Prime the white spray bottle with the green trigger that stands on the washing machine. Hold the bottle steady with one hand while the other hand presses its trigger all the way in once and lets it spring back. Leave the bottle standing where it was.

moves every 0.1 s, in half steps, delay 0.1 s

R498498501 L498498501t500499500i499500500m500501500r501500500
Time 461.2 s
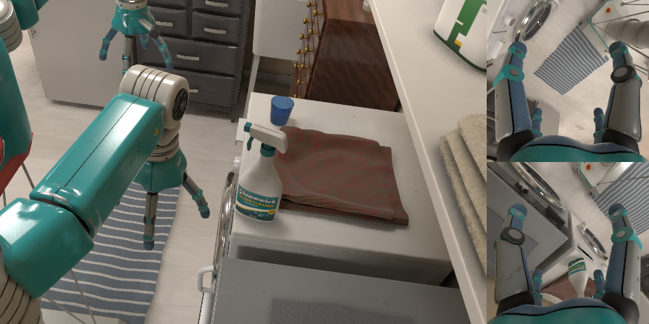C544 R478630354501600500509499600126t500427623i572500623m500572623r428500623e448586289 L452622446500600499492499400126t500573623i573500623m500427623r427500623e414581507

R499502507503502498500 L507498496499498498500t500491500i491500500m500509500r509500500
R503508517509506495500 L521496488499494498500t500488500i488500500m500512500r512500500
R505516529517510493500 L539496480498492497500t500489500i489500500m500511500r511500500
R507524540524514489500 L558496472497488495500t500492500i489500500m500511500r511500500
R504528548527518487500 L569494468497484495500t500494500i489500500m500511500r511500500
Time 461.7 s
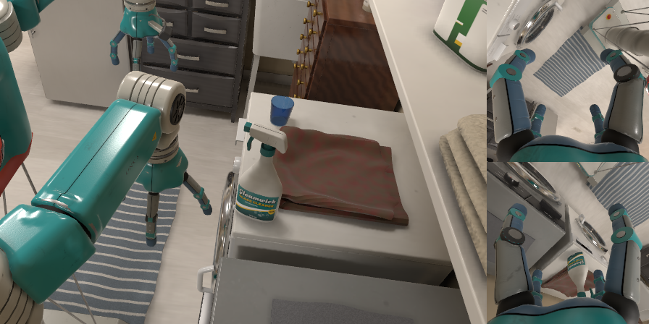C544 R480633359505599509514490598126t500427623i572500623m500572623r428500623e448588288 L458622443502600498496498400108t500560623i561500623m500439623r439500623e419582506

R504530553529520486500 L573494466496484493500t500495500i489500500m500511500r511500500
R505532554530520488500 L572496464496484493500t500495500i489500500m500511500r511500500
R505532557532518487500 L572496464496484493500t500494500i491500500m500509500r509500500
R506532556531518485500 L574494465496484493500t500492500i496500500m500504500r504500500
R510532554531520485500 L574494465496484493500t500492500i496500500m500504500r504500500e544500457
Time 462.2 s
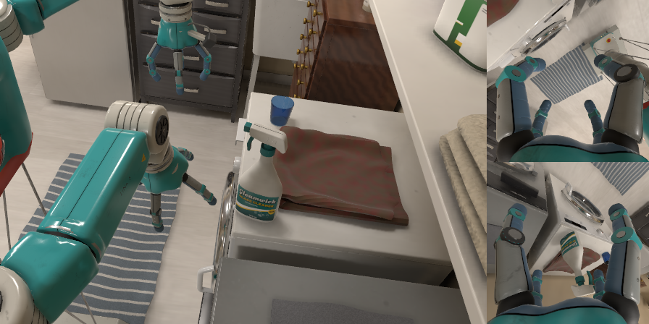C544 R482642374521592534528461588126t500427623i572500623m500572623r428500623e449598288 L479621433507600495512494401084t500552624i546500623m500454624r454500623e435585496

R512534553531520485500 L573496463495484491500t500502500
R513534552531520485500 L573496463495484491500t500494499i483500497m500517497r517500497
R516532553531520485500 L574498465496484493500t500498500i499500500m500501500r501500500
R518532552529520486500e497554523 L573498466498484492500t500496500i502500500m500498500r498500500
R520534551531520485500e494560526 L573500466497484490500t500498500
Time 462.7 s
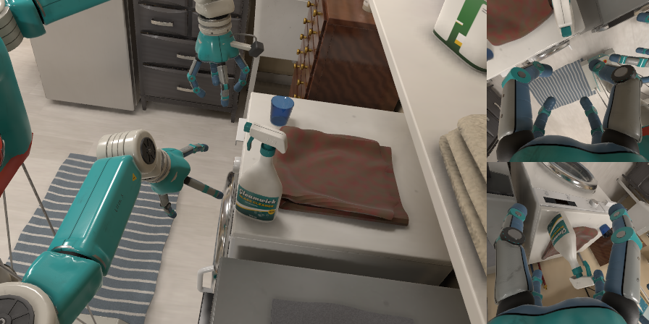C544 R488651389541575552536435567126t500427623i572500623m500572623r428500623e450611291 L500621423514599493526490404068t500545623i537500623m500463623r463500623e447586482

R522532552531518485500 L572500464495484491500
R523532549529518486500 L570504465496484493500
R524530546529518486500 L568504466496484493500
R522524538525516488500 L558506472497486495500
R516516528517512490500 L542506481497490495500
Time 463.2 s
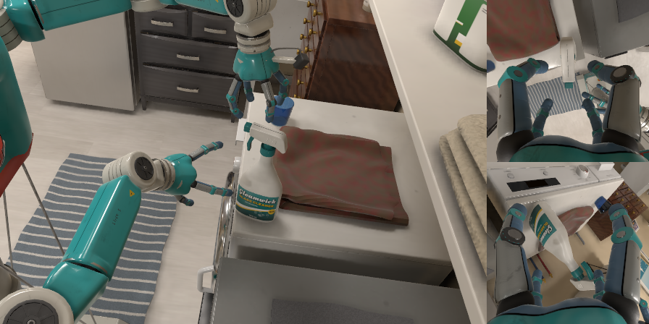C544 R495661403559553561536415540126t500427623i572500623m500572623r428500623e446630300 L520623413521598492540484410072t500543623i543500623m500457623r457500623e455587466

R509508516510508494500 L524502489
R502502508 L507498496501498497500
hold
hold
hold
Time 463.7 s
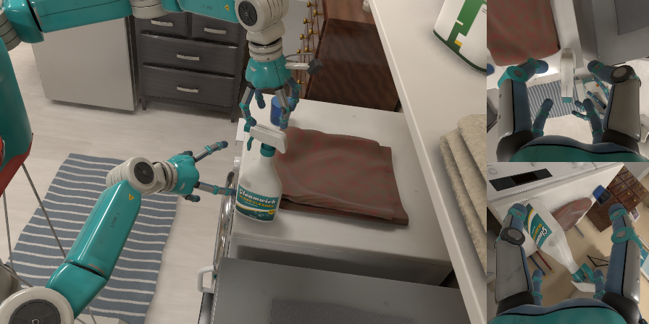C544 R497662406564547561534412532126t500427623i572500623m500572623r428500623e443637304 L525624411523597493543483411073t500543623i543500623m500457623r457500623e458588460

hold
R499496498
R497494499 L496494500
R497494499
hold
hold
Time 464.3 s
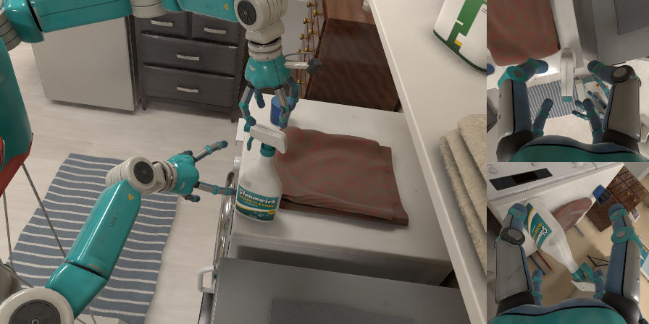C544 R497662406564547561534412532126t500427623i572500623m500572623r428500623e443637304 L524623411523597493543483411073t500543623i543500623m500457623r457500623e458587460

L500498500t500499500i499500500m500501500r501500500
R501496502 L508506498t500495500i495500500m500505500r505500500
R503498505 L517516497
R507498508 L514536497t500495500i495500500m500505500r505500500
R508498507 L504552500t500495500i495500500m500505500r505500500
R509496508 L498550501t500495500i495500500m500505500r505500500
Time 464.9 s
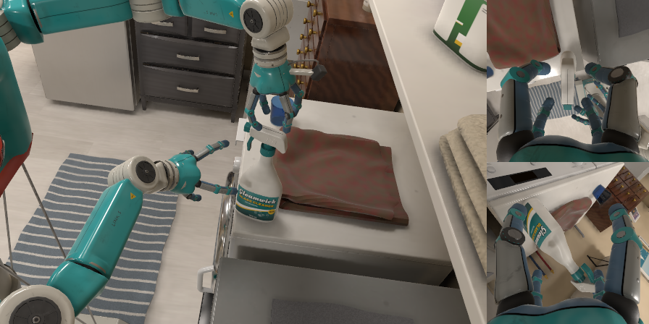C544 R498662406564547561534412532126t500427623i572500623m500572623r428500623e443637305 L527628410523597493543483411064t500539623i539500623m500461623r461500623e459590458

R510496510 L498536501t500495500i495500500m500505500r505500500
R510498510 L497520499t500495500i495500500m500505500r505500500
R511498507 Lt500495500i495500500m500505500r505500500
R511498507501500497500 Lt500495500i495500500m500505500r505500500
R511498507 L498496501t500495500i495500500m500505500r505500500
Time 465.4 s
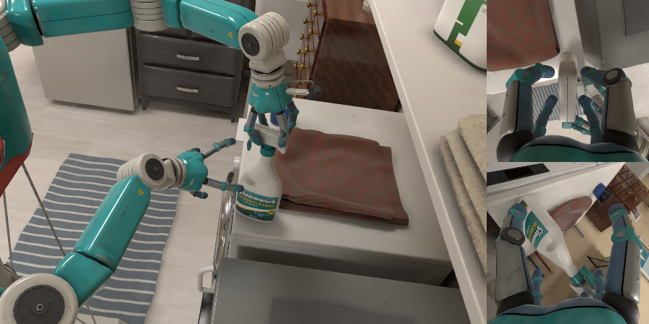C544 R501662409564547561534412532126t500427623i572500623m500572623r428500623e444635308 L527637410523597493543483411050t500531623i532500623m500468623r468500623e459594460

R511498507 Lt500495500i495500500m500505500r505500500
R512496505 Lt500495500i495500500m500505500r505500500
R513498502 Lt500495500i495500500m500505500r505500500
R511498503 Lt500500499i495500500m500505500r505500500
R508498502 Lt500501500i499500500m500501500r503500500
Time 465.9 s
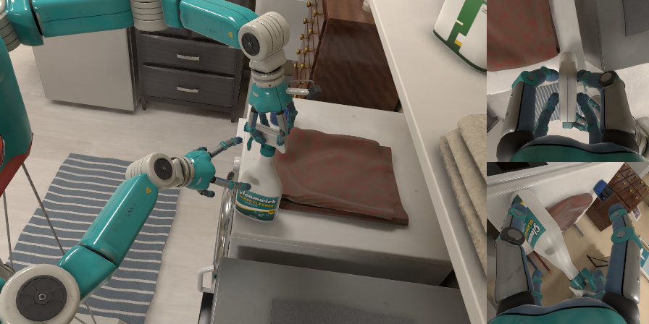C544 R505662410564546561533411532126t500427623i572500623m500572623r428500623e444634311 L528637410523597493543483411037t500525624i526500623m500474623r474500623e459594460

R504496500 Lt500487494i483500492m500517492r517500492
R502496499 Lt500475487i468500480m500532480r532500480
Lt500468480i459500469m500541469r541500468
Li461500471m500539471r539500470
Lt500471482
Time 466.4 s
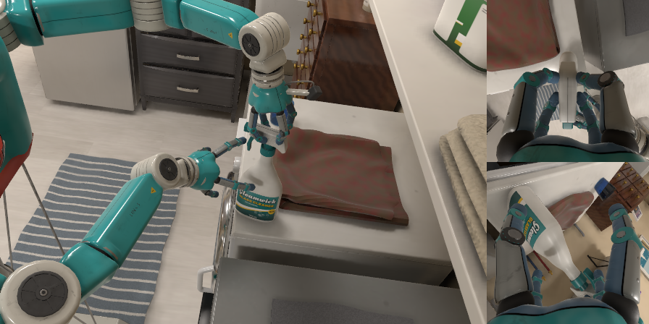C544 R507662410564546561534411532126t500427623i572500623m500572623r428500623e444633312 L528637410523597493543483411030t500521622i522500622m500478622r478500622e459594460

hold
Lt500472482
L497492499
hold
R496498500
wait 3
R503496498 L497494499
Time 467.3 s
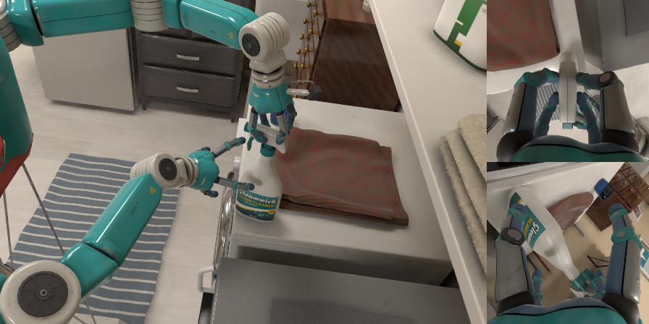C544 R507663410564546561533411532126t500427623i572500623m500572623r428500623e444634312 L528637410523597493543483411030t500521622i522500622m500478622r478500622e459594460

R510496497 L497498499
R515496494
R518496492 L497500499
R522494490 L497500499498500501500
R525494488e505482502
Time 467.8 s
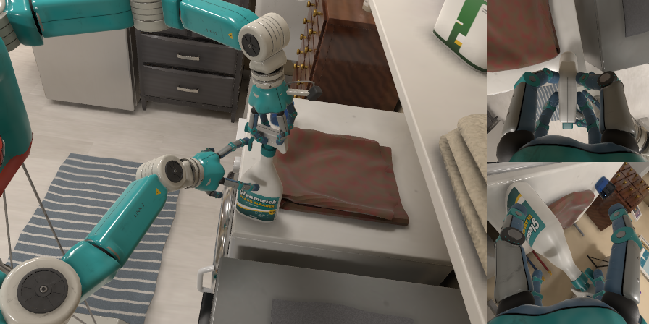C544 R510662410564546562533411533126t500427623i572500623m500571624r428500623e444632312 L528637410523597492543483411030t500521622i522500622m500478622r478500622e459594460

R525494488
R524492486m500504499
R523494487m500506498
R521494488m500508497
Rm500509496 L490502503
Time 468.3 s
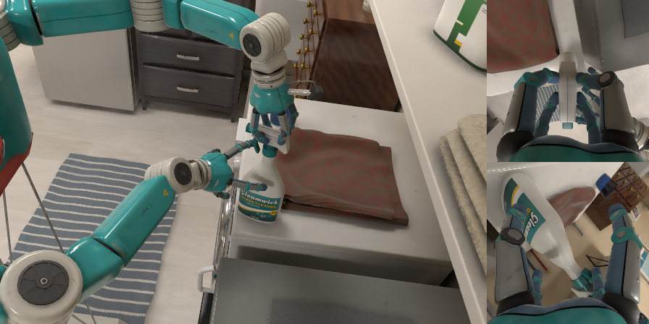C544 R513662409563546563531411534126t500427623i572500623m500567625r428500623e445629313 L529637410524597492542482411030t500521622i522500622m500478622r478500622e459594459

Rm500511496
Rm500512495
Rm500513494
R509494488m500514494
R487494489m500515493
R459490489m500516493
R434486473m500515493
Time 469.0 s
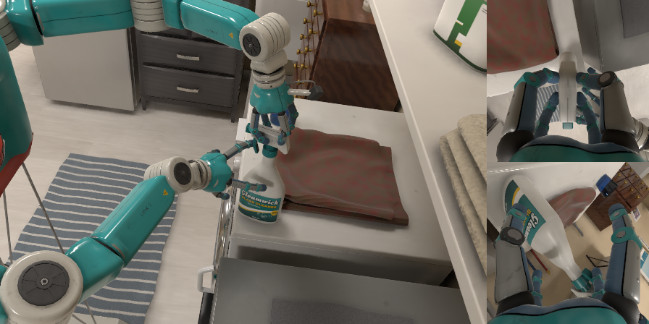C544 R512662409563546562531411534126t500427623i572500623m500569625r428500623e445630312 L528637410524597491542482411030t500521622i522500622m500478622r478500622e459594459

R414488457m500507496e494532432
R413488444m500495502
R420488435m500491504
R435488438m500492504
R454490450
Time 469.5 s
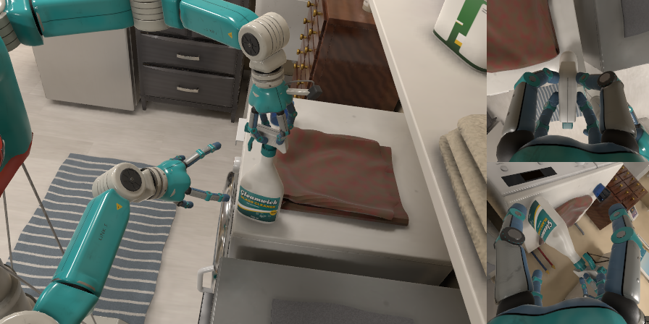C544 R491659397564546561533411532126t500427623i572500623m500578621r428500623e443638294 L528637410524597492543482411030t500521622i522500622m500478622r478500622e459594460

R474492471
hold
hold
hold
hold
Lt500478488i469500480m500532480r532500479
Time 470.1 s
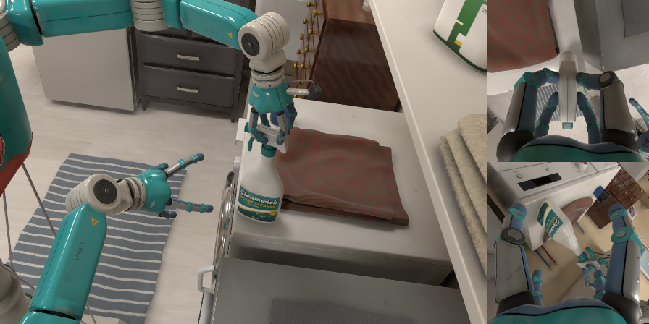C544 R485658390564546561533411532126t500427623i572500623m500573623r428500623e441639286 L528637410524597492543482411030t500521622i522500622m500478622r478500622e459594460

L497504502t500492497i488500495m500512495r512500495
Lt500501500i501500500m500499500r499500500
L496502500t500502500i502500500m500498500r498500500
L497498502t500503500i503500500m500497500r497500500
L497492502t500503500i503500500m500496500r496500500
L496468500t500513500i513500500m500487500r486500500
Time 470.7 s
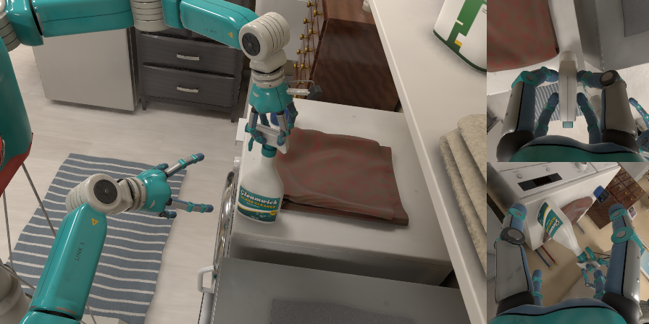C544 R485658390564546561533411532126t500427623i572500623m500573623r428500623e441639286 L528637410523597492543482411037t500525622i526500623m500475623r475500623e459594460

L494440501t500524499i521500500m500478500r475500499
L482418508t500528500i527500500m500473500r472500499
L467410514t500527500i528500500m500472500r472500500
L440424525t500526500i529500500m500472500r473500500
L418444535t500517501i522500500m500479500r480500500
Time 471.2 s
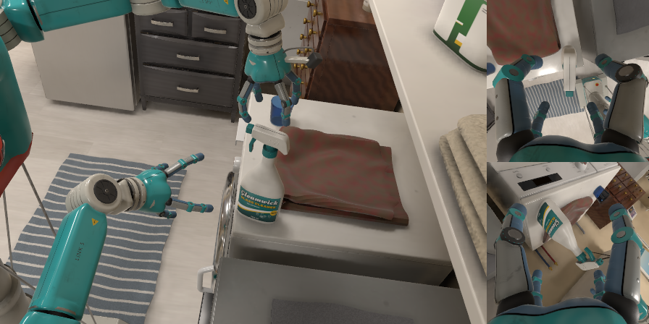C544 R485658390564546561533411532126t500427623i572500623m500573623r428500623e441639286 L523619412523597492543482411100t500558623i555500623m500444623r443500623e457586461

L406466542
L404480541500500500500t500504500
L417490536
L435494528
L462498514
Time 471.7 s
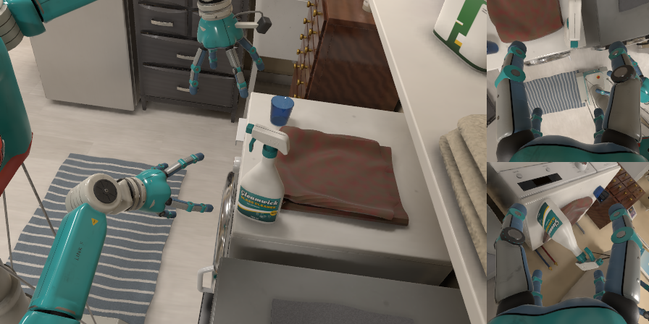C544 R485658390564546561533411532126t500427623i572500623m500573623r428500623e441639286 L500612423524597492543482411126t500573623i573500623m500427623r427500623e446582481

Lt500499500
hold
hold
hold
hold
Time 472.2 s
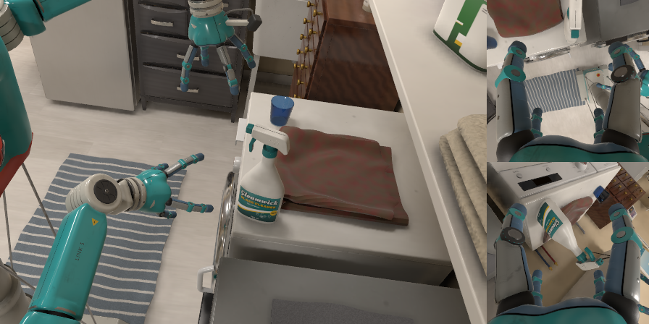C544 R485658390564546561533411532126t500427623i572500623m500573623r428500623e441639286 L497612424523597492543483411126t500572623i573500623m500427623r427500623e444582485

hold
hold
L498498501
hold
hold
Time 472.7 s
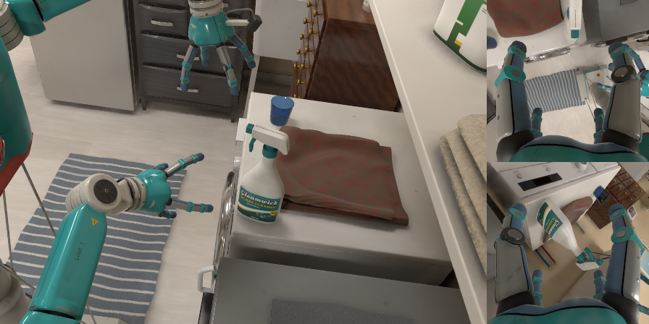C544 R485658390564546561533411532126t500427623i572500623m500573623r428500623e441639286 L497613424523597492543483411126t500572623i573500623m500427623r427500623e444582485

hold
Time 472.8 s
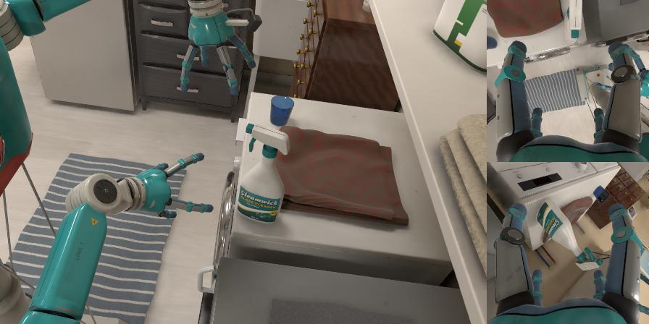C544 R485658390564546561533411532126t500427623i572500623m500573623r428500623e441639286 L497613424523597492543483411126t500572623i573500623m500427623r427500623e444582485

hold
hold
hold
hold
hold
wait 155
done
